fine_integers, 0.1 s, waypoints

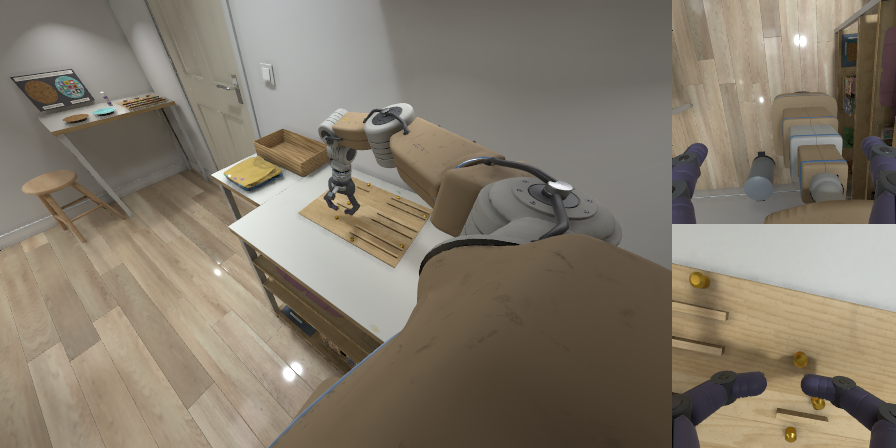R 441 -535 44, -1 0 -100, 98 21 -1, 25, tips 0 -21 130, 0 20 130. L 384 142 410, 0 0 -100, 0 -100 0, 126, tips 0 75 146, 0 -74 147. Base. Head -50 45. Camera 73 -65 584, 45 -54 -71, -77 -64 0
44123,-53486,4392,-19653,-24352,63,2492,0,-2115,12965,0,2037,13039,38449,14250,41002,-31395,3,11,12610,0,7455,14602,0,-7403,14656,0,0,0,-8737,7853

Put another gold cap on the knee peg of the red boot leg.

45833,-53185,3739,-19901,-24340,107,2560,0,-2110,12965,0,2069,13043,38376,14218,41018,-31412,1,5,12610,0,7455,14602,0,-7403,14656,-36,24,-2,-8709,7849
